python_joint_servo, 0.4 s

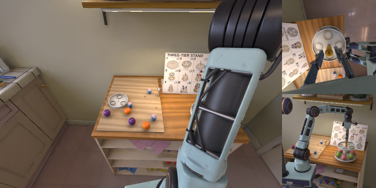R joints 20 23 -37 83 14 78 35, 375 -366 251, 0 0 -100, -100 4 0, 45. Torso joints 327. Base. Camera 3 122 620, 73 -11 -67, -15 -99 0
arm.servo_j([0.344, 0.408, -0.649, 1.453, 0.246, 1.364, 0.610])
arm.gripper.move(0.045)
torso.move(0.327)
base.move(0.000, 0.000, 0.000)

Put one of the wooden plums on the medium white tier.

arm.servo_j([0.344, 0.405, -0.651, 1.434, 0.243, 1.385, 0.617])
